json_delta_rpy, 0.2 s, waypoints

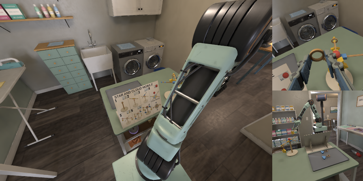R 349 -472 1171, 85 -30 -43, -33 -94 1, 35. Base. Head -27 44. Camera -7 98 1588, 64 -33 -70, -45 -89 0

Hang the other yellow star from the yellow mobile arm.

{"arm": {"position": {"x": -50.8, "y": -0.4, "z": -4.8}, "rotation": {"roll": 18.1, "pitch": -10.2, "yaw": -9.2}, "grip": 0.15}, "base": {"forward": 0.0, "left": -0.1, "turn_left": 0.0}}
